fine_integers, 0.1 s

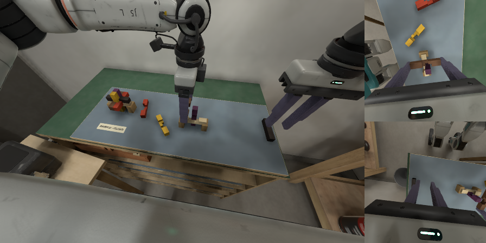R 388 -229 155, 0 0 -100, 3 100 0, 35. L 442 42 117, 0 1 -100, 100 -4 0, 99. Base. Head 9 53. Camera 143 11 436, 59 9 -80, 15 -99 0
38812,-22911,15519,429,31395,-21,3550,44181,4196,11663,-22581,-21767,-49,9874,0,0,0,1550,9282

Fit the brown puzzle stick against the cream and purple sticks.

38829,-22872,15505,430,31401,-18,3550,44196,4105,9463,-22510,-21895,23,8875,-1,3,0,1552,9278
